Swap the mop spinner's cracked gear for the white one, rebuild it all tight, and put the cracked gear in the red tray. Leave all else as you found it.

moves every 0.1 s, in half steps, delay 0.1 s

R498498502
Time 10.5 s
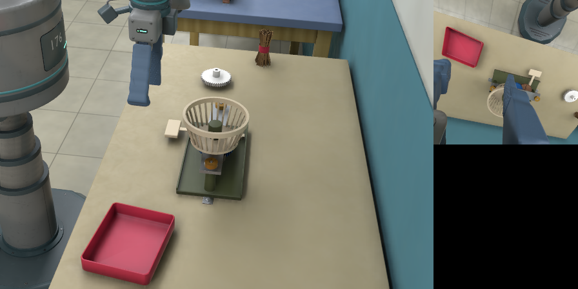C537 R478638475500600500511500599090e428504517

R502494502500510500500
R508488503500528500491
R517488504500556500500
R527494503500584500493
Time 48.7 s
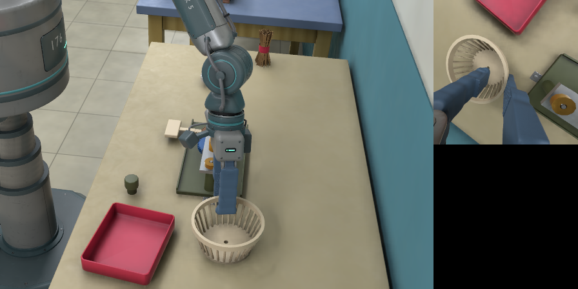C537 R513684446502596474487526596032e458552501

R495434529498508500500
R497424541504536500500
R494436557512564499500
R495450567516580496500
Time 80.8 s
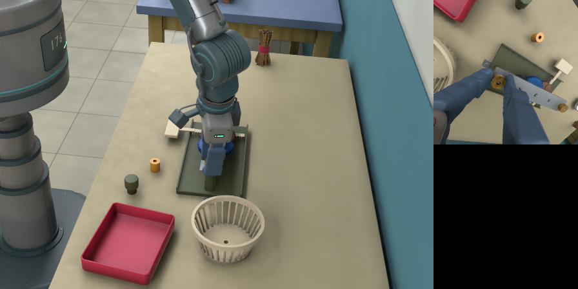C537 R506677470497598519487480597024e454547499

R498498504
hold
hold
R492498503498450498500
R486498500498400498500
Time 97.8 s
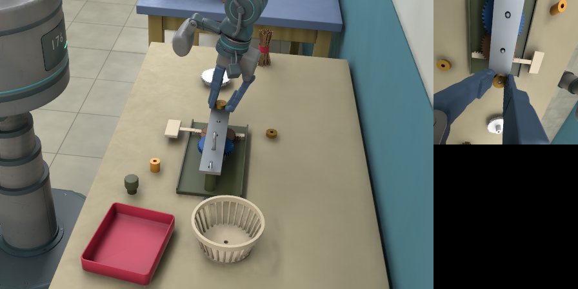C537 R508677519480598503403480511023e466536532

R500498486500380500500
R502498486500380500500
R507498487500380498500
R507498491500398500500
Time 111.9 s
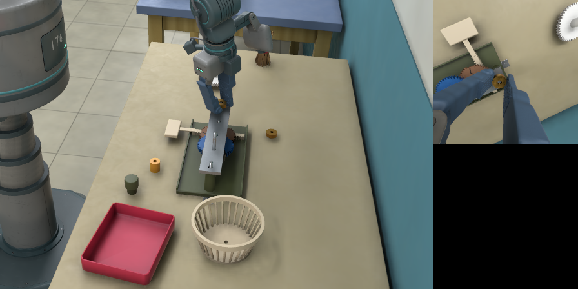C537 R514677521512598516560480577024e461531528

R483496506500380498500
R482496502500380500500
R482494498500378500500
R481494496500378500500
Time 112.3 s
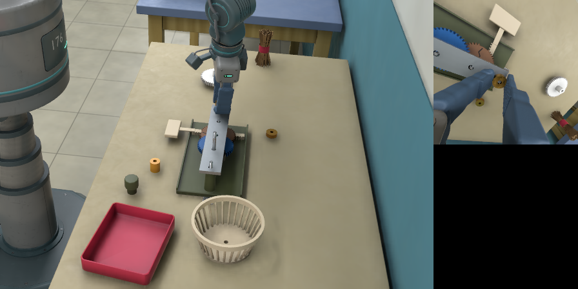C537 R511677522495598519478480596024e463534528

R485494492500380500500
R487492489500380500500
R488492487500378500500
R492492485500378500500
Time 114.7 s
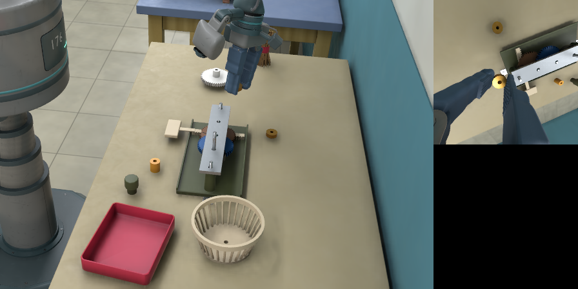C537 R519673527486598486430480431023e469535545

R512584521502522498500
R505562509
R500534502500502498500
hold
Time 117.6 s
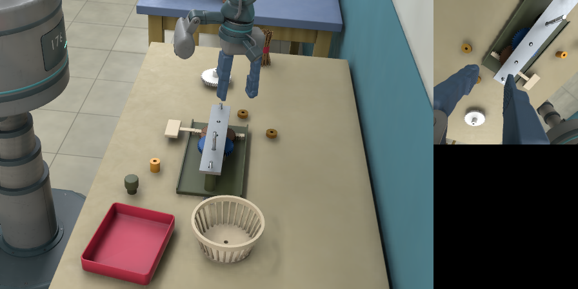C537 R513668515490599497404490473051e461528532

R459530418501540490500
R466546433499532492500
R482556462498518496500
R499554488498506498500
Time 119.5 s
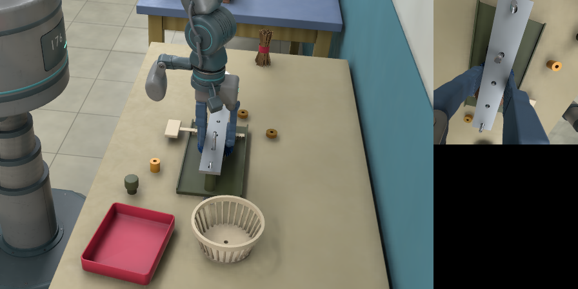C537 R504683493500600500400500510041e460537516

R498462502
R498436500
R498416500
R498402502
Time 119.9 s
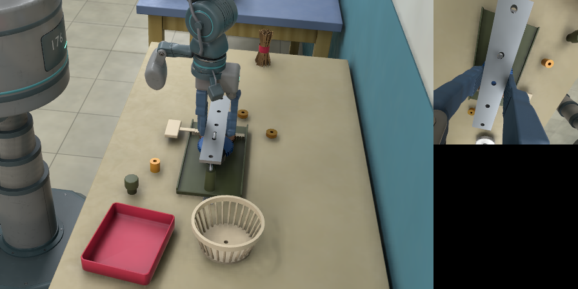C537 R504674493500600500400500510041e457532517

R499402494500496500500
R503432459500484500500
R507470423500474500500
R509500400500468500500
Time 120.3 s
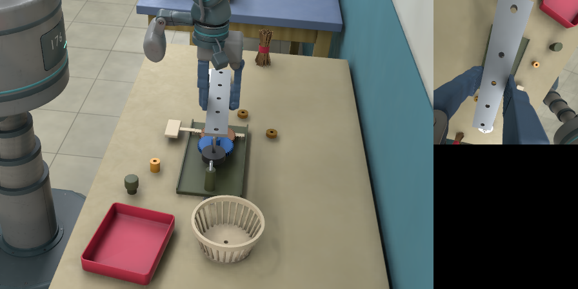C537 R504658487500600500400500502041e450521519

R510510396498464500500
R509514400498464500500
R509516402498466498500
R509520400498466498500
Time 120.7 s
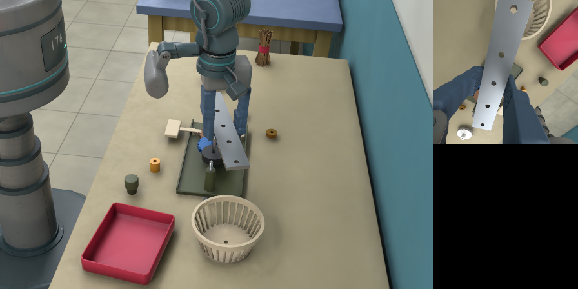C537 R507661465499600501403499476041e450530508

R509522400498466498500
R509524402498466498500
R509526404498466498500
R510532408498468498500
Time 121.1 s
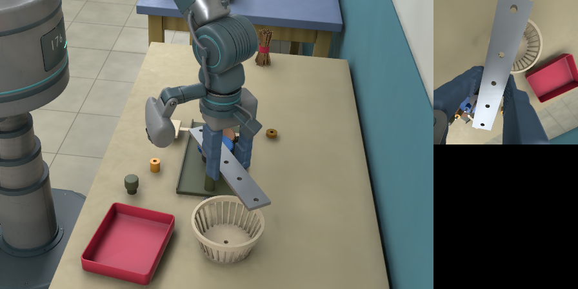C537 R509666443499600501412500452041e451545496

R509536416498472500500
R506536447496484500500
R503530477496494500500
R502514498
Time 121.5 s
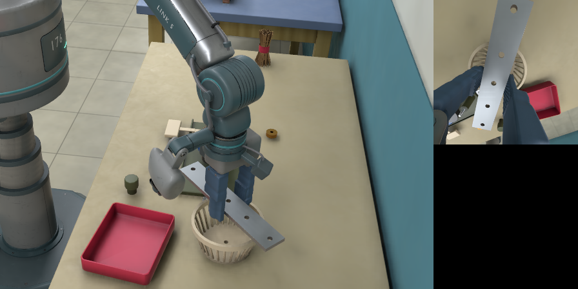C537 R511675428499600500422499438041e451565488

hold
hold
hold
hold
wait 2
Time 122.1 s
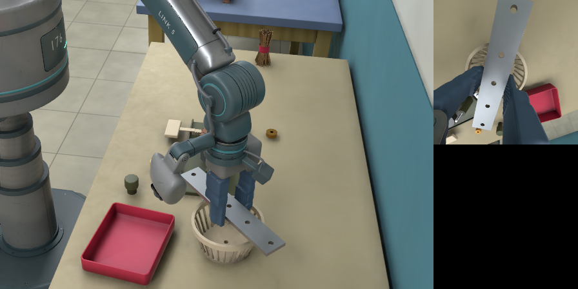C537 R511676428499600499422498438041e451567488

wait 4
R498494504
hold
hold
hold
R496506502500508498500
R494516503500516498500
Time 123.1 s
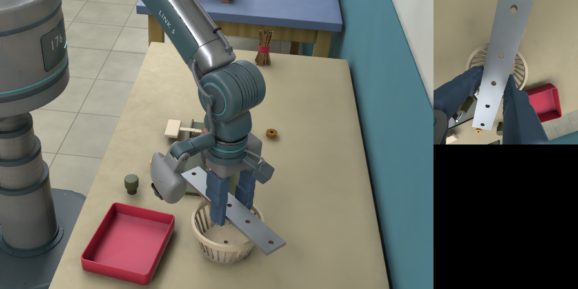C537 R511676428499600499422498438041e451567488

R492522503502518498500
R494518503502516496500
R496512502500510498500
R498508504500504500515
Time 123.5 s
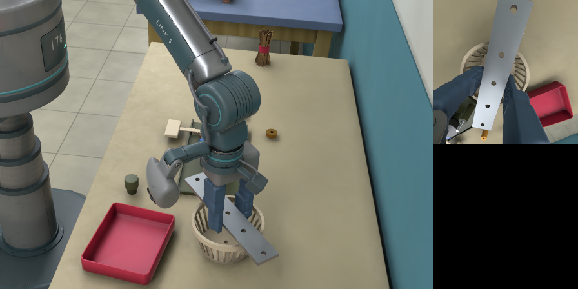C537 R511681428500600500415500448041e451569487

hold
R498498502
hold
hold
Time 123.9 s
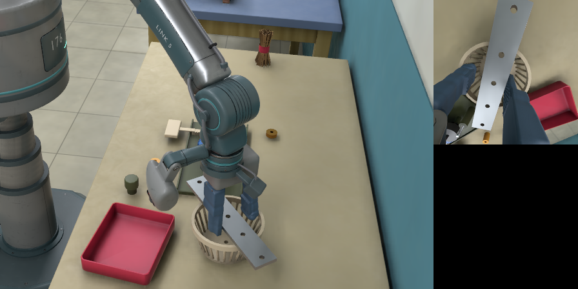C537 R511682428500600500414500449056e451571487

hold
R494492501
R492486501
R492464501
R495444511
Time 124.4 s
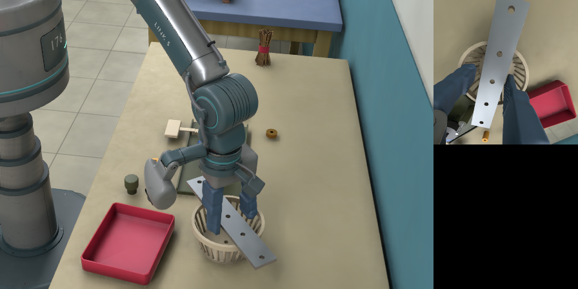C537 R510681428500600500414500449056e451570487

R491442541500506500500
R485454578500510500500
R481470599500512500500
R481484603500514500507
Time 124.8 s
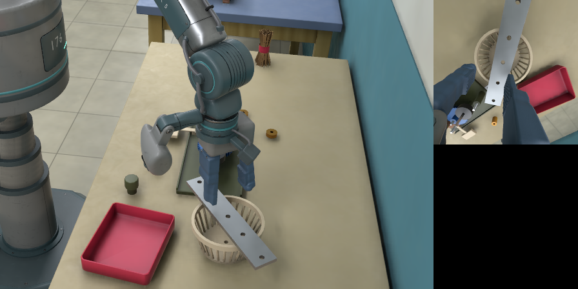C537 R508670439501600500412500453056e450554491

R479498603500514500500
R479502603500514502500
R479508603502514502500
R481516601502512500500
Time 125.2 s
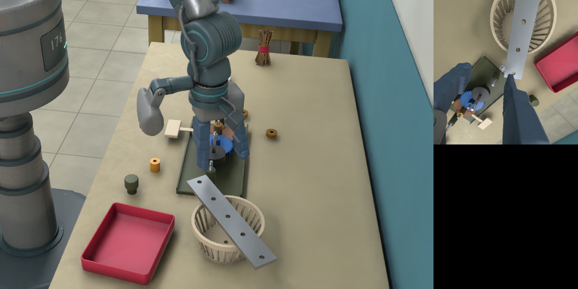C537 R504670460500600499407500463063e451538501

R482530589502512500500
R486540574500510500500
R495544545
R502540518
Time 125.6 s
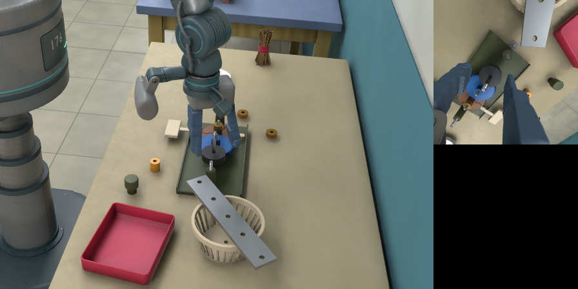C537 R501678478500600499404500471063e454535508

R507528505502500500500
R509514505
R506500503500500500500
hold
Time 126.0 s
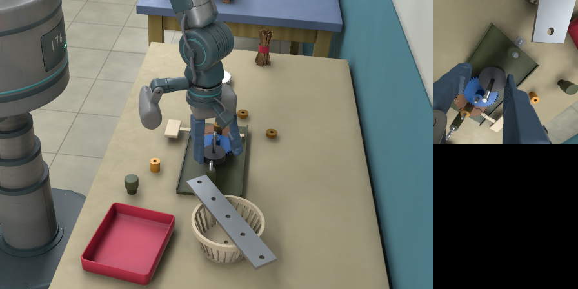C537 R502683479500600500404500471063e457540508

R498496502
R498498502500500500460
R498498502500500500460
R498498502500500500460
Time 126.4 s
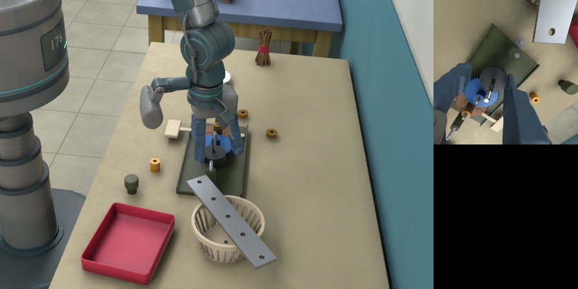C537 R503683479500600500404500471060e457540508

R498496502500500500460
R498496502500500500490
R498496500500500500490
R498498502500500500490
R498498502
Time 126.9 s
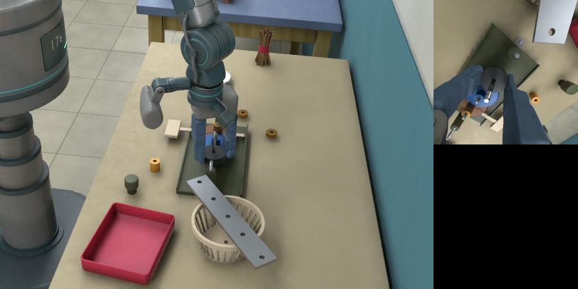C537 R503683479500600500404500471044e457540508

hold
hold
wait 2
R498478502
R498456502
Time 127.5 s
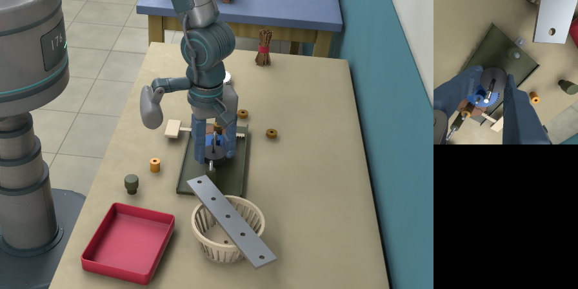C537 R503683479500600500404500471044e457540508

R498430502
R498412502
R498400502
R506404499
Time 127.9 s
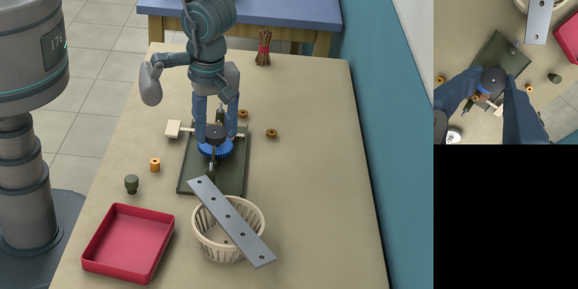C537 R503668479500600500404500471044e453531511

R536438484500506500500
R569480470500512500500
R582524463500516500500
R582554463500516500500
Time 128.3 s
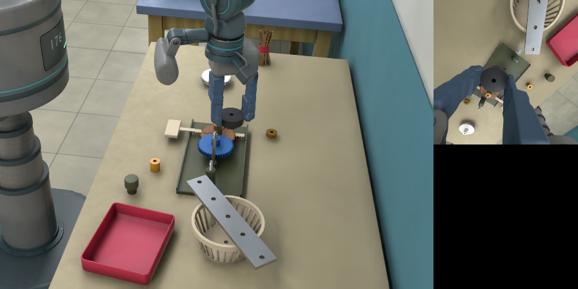C537 R513658474499600500403499476044e452528513

R573572468500514498500
R567580470498512498500
R558588475498510496500
R546590481498508496500
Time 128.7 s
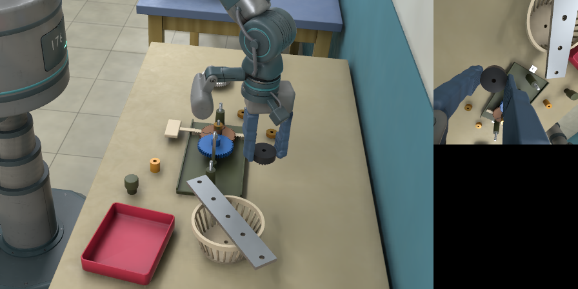C537 R528674467498600500401498486044e462550508

R529574489
R514550496498502498500
R504524500
hold
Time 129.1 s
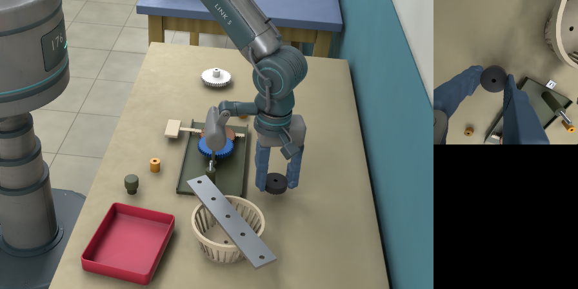C537 R534688465499600500401499489044e466569506

hold
hold
R496504502502502498500
R496510502
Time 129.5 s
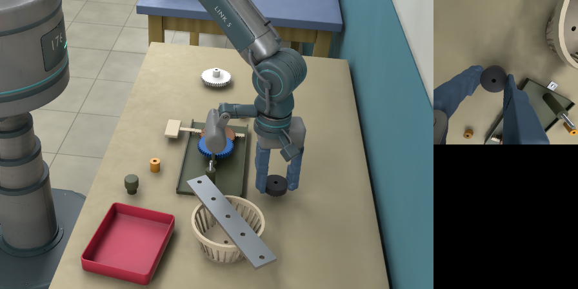C537 R534689465500600499401500489044e466571506

R498510502
R500504502500500500519
R498500502
hold
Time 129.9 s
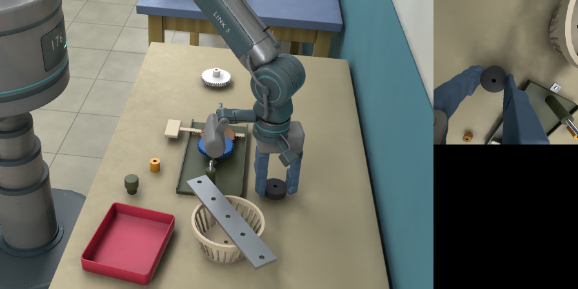C537 R534691465500600500400500490044e466573505

hold
R498498502
hold
hold
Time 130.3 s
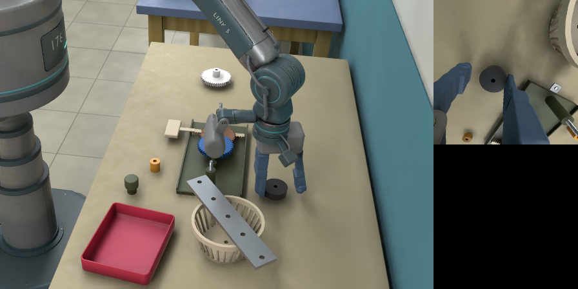C537 R534692464500600500400500490063e466573505

hold
R492494501
R488488501
R490468501
R492446505500498500495
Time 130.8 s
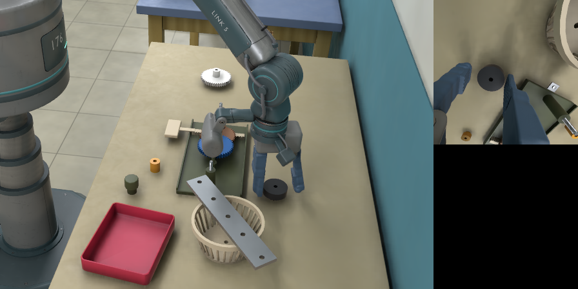C537 R533690464500600500400500490063e466571505

R482424518498496502500
R466412536499494506487
R451412552499492510500
R442424559500488514491
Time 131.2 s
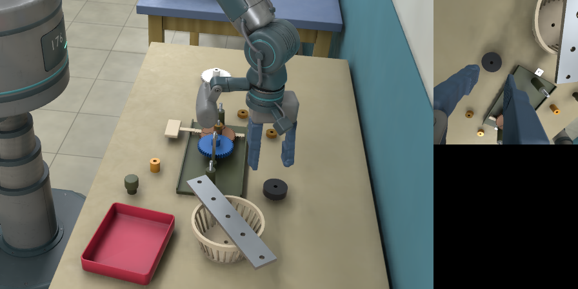C537 R528675469498600499401498487050e464555508

R435438568498486514500
R430452572498486516489
R426478575498486516500
R429508570498486516500
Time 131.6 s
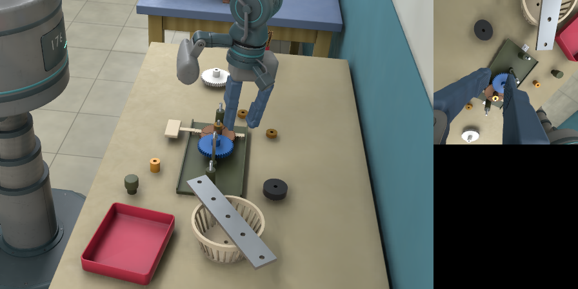C537 R514663483488599497403488477030e459536516

R451550550497490512500
R477580525
R491584507
R496564502
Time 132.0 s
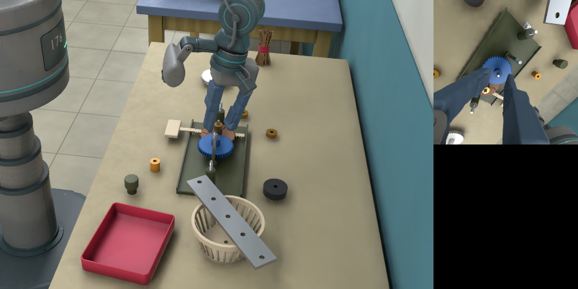C537 R506675492482598495406481472030e462536521

R498538502
R500518504
R502506504
hold
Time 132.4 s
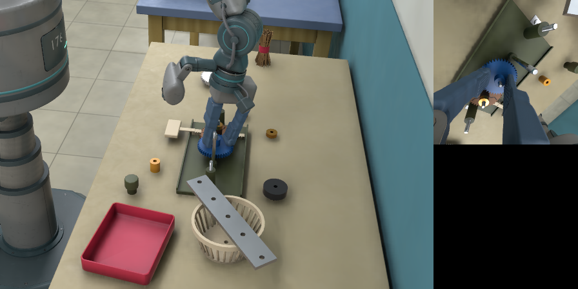C537 R506683492482598495406481472030e465543519

hold
R500498502500498500470
hold
R498498502500500500500
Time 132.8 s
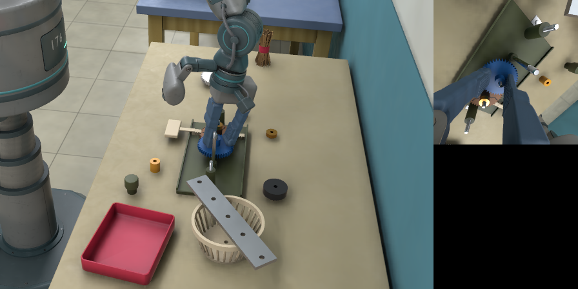C537 R506683492482598495406481471023e465544519

hold
hold
hold
R498482502
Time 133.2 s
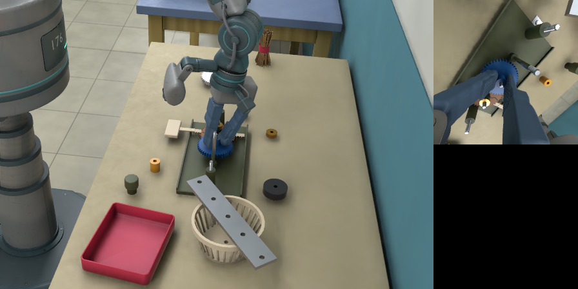C537 R506683492482598495406481472017e465544519

R498464502
R498440502
R496422502
R498406502
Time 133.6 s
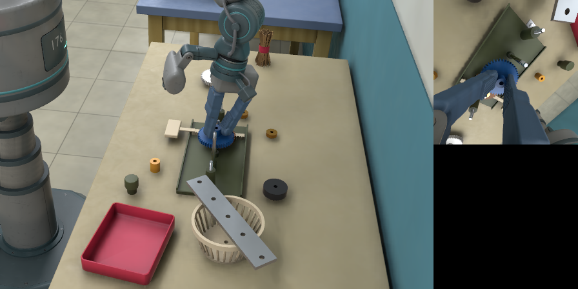C537 R506677492482598495406482472017e463539520

R504406502
R532442502500506502500
R564490501500512502500
R585530501500514500500
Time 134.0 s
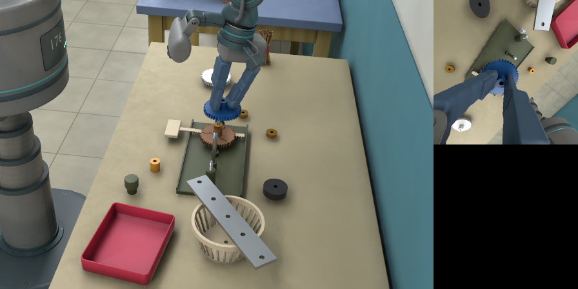C537 R511660492482598495405481474017e459529523

R585550501500514498500
R579558501500514498500
R575564502500512496500
R569568502500512496500
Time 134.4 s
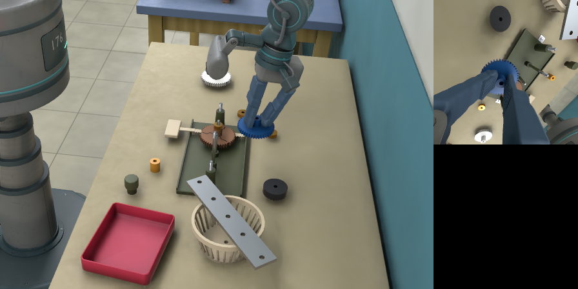C537 R529671492480598498403480484017e468548522

R557570502500510498500
R534558502500506498500
R512542503
R500518502
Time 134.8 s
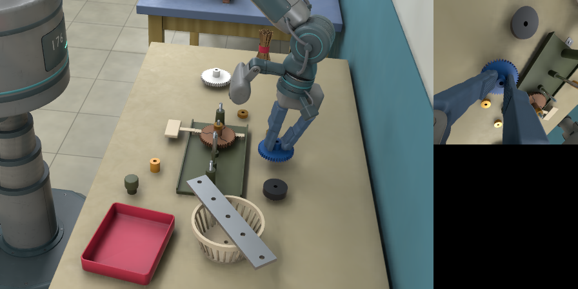C537 R539685492481598499402481490017e474571522

hold
R498498500
hold
R498500502
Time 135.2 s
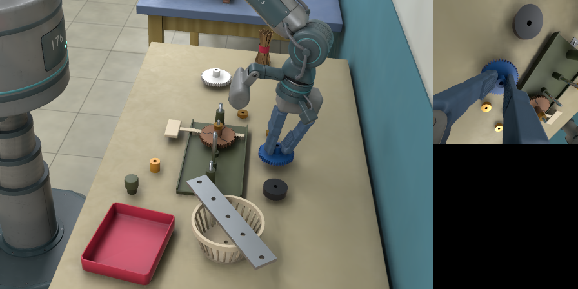C537 R539686492482598499402482490017e475573522

R498504502
R498508502498500502500
R498508502
R498506502498500500513
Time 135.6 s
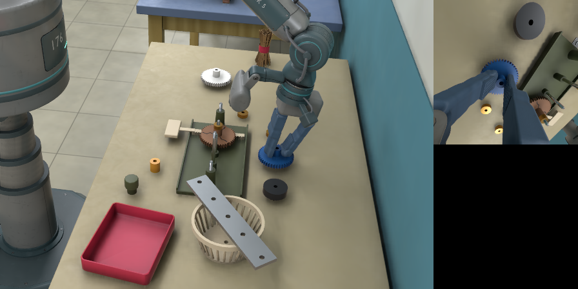C537 R539688492480598498402480490017e475575522

hold
hold
hold
hold
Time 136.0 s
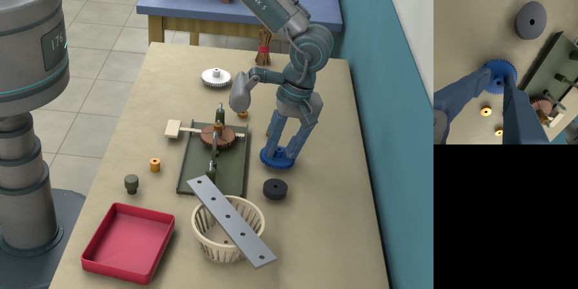C537 R539689492481598498402481490030e475576522

hold
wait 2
R494494503
R488484501
R481460506500498500500
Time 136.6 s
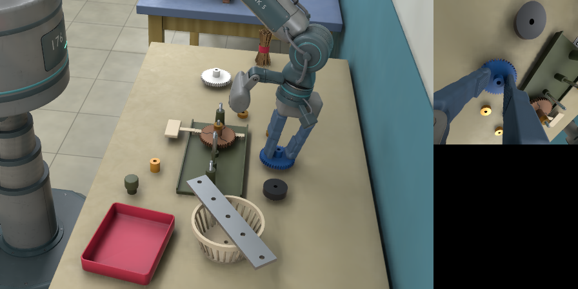C537 R539688492481598498402481490030e475576522

R471438511500496498500
R448430522502492496500
R423436531502486496500
R408450539502484496500
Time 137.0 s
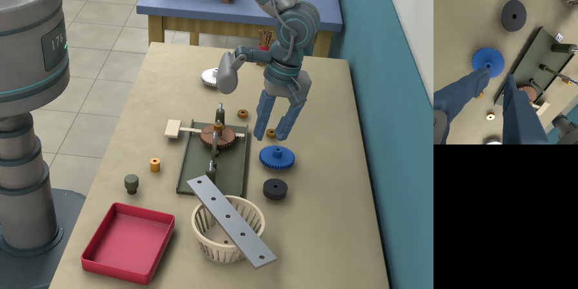C537 R531677495483599498403483486030e472558523

R402468541502484498500
R406498539502484498500
R417524533500486498500
R450546522500490500500
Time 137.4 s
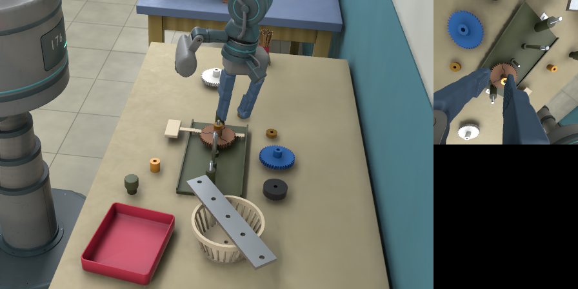C537 R511673502487599496404486474030e464535526

R483554510
R500542504
R504522504
hold
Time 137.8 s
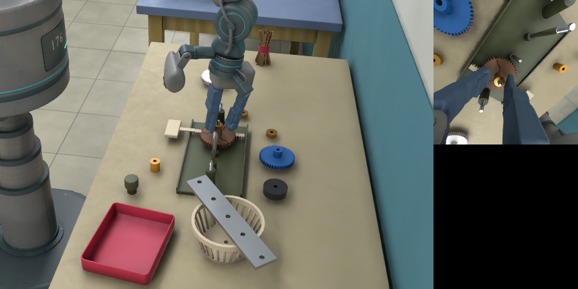C537 R507683504487599496405486471030e466539526

hold
hold
R500498502500500500470
hold
hold
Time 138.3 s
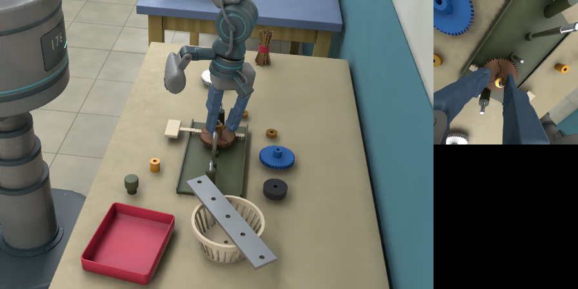C537 R508683505487599496405486471030e466540526

hold
hold
hold
hold
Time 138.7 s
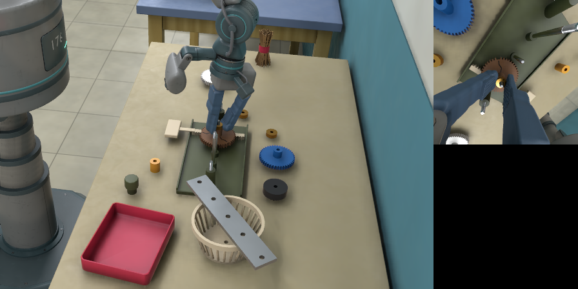C537 R508683504487599496405486471017e466540526

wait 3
R498498500
hold
hold
R498482500
R498462500
R502432500
R510418497500504500500
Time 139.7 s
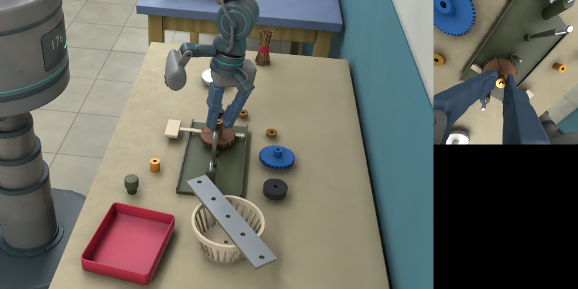C537 R508680504487599496405486471017e465538526

R541446485500508500500
R573492472500514500500
R592524463500516500500
R590534464500516500500
